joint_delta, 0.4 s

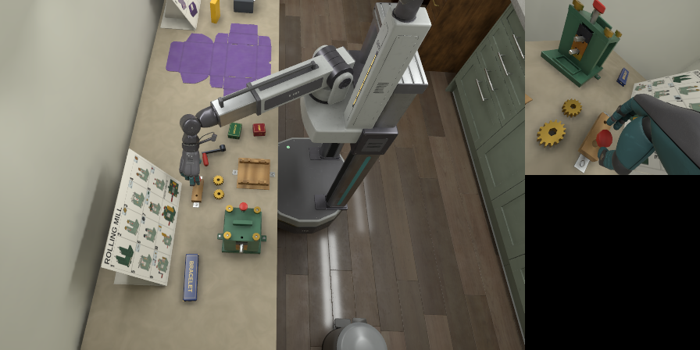R joints -25 86 133 34 -71 -69, 592 372 81, -1 0 -100, 5 100 0, 39, tips 15 20 122, 23 73 123, 6 75 123, -9 31 79, -18 32 70. Torso joints 704. Base. Camera 429 1041 1370, -7 -47 -88, -100 3 6

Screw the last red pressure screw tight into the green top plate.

R500488500503510492495t500504500i500498500m500497500r500500499l500500501 B500500500
